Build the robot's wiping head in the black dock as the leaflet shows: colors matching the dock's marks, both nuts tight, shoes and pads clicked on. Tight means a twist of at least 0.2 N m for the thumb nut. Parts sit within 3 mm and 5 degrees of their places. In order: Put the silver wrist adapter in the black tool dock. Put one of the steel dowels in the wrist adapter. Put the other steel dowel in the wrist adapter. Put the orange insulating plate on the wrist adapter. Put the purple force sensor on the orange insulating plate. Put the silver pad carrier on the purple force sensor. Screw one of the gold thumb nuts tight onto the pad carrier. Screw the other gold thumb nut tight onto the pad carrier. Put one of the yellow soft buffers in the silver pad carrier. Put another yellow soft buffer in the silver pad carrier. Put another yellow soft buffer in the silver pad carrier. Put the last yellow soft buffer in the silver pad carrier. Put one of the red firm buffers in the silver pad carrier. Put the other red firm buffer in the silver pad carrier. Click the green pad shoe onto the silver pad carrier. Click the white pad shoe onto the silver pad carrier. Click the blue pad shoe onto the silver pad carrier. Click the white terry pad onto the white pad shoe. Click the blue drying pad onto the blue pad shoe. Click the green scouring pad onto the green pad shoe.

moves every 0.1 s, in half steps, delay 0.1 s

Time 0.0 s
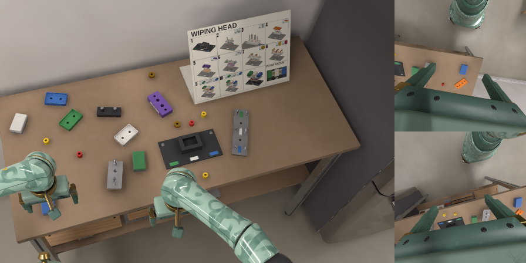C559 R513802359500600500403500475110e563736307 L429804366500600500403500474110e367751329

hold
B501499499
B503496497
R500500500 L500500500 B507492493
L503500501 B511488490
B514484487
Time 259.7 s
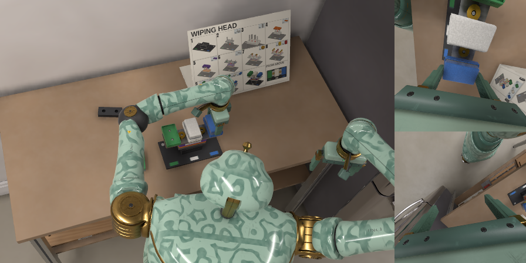C559 R630802402500600500400500509110e659736336 L546845462501600501468500595072e479798435

hold
hold
hold
L499502498499500498510
L499502498499500498509
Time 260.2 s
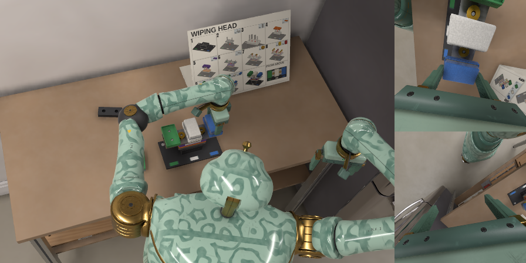C559 R630802402500600500400500509110e659735336 L546845462501600501468500595074e479799435

L497498499
L497476499
L495452498
L464452485500504500500
L420472468500506500500
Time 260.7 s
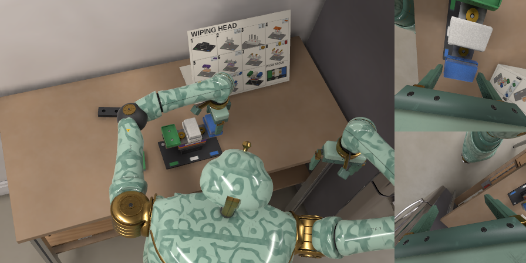C559 R630802402500600500400500509110e659735336 L545839462502600501469500595081e476794435

L389498456500506500500
L382514453500506500514
L384522452498508501500e388524457
L385524452496508502500e392526447
L385526452497508503500e395524437
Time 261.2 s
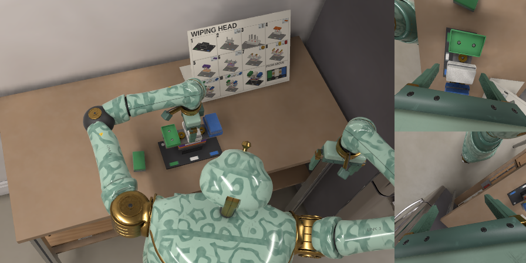C559 R630802402499600500400499509110e659736336 L518840451503600501475499597095e446797425

L384528452499508503500
L386538453499510503500
L391548456498508501500
L411566463498508501500
L433580473499506503500
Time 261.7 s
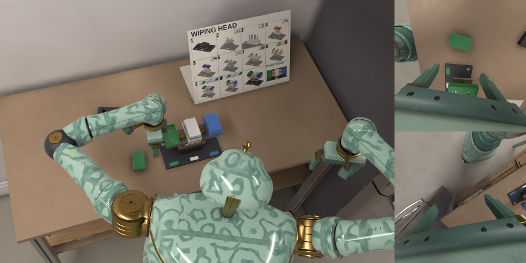C559 R630802402499600500400499509110e659735336 L489850439502600501482500598095e423803404

L461580483499504503500
L486564493
L499538498500502500500
L500514500
hold
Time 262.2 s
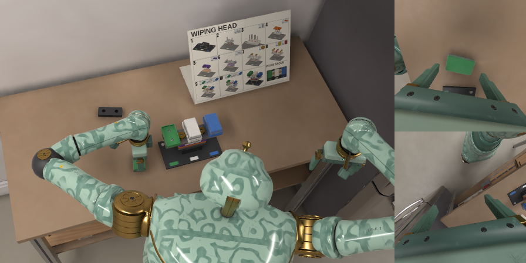C559 R630802402500600500400500509110e659735336 L482865436501600500485500599095e420809399

hold
L499516498
L498534496
L498542496501500502500
L499536498
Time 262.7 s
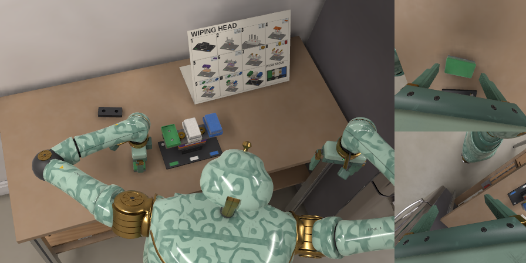C559 R630802402500600500400500509110e659735336 L482870436501600500485500599095e420811398

L501520497
L499506498
hold
L500500500500500500460
L500500500500500500460
